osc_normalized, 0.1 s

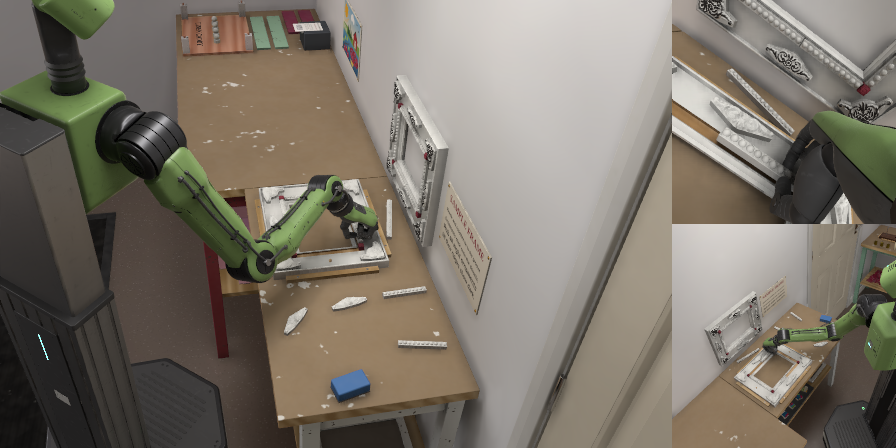R 528 -422 21, 1 3 -100, 69 -73 -1, 3, tips 18 34 106, 18 59 108, 7 45 63, -10 42 56. Base. Camera -659 -995 1171, 67 37 -64, 50 -86 3

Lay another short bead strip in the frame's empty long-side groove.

[-0.019, -0.008, -0.004, -0.007, -0.013, -0.005, 1.00, 0.000, 0.000, 0.000, 0.000, 0.000, 0.000, 0.000, 0.000, 0.000, 0.000, 0.000, 0.000, 0.000, 0.000, 0.000]
